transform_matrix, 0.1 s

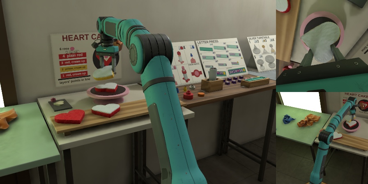R 928 -103 176, 0 0 -100, 80 60 0, 58. Camera -282 360 460, 84 -45 -30, -47 -88 -1
matrix: -0.599 0.800 -0.002 0.928 0.800 0.599 0.001 -0.103 0.002 -0.001 -1.000 0.176; gripper: 0.058

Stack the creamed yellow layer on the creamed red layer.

matrix: -0.599 0.800 -0.003 0.927 0.800 0.599 0.002 -0.103 0.003 -0.001 -1.000 0.156; gripper: 0.057
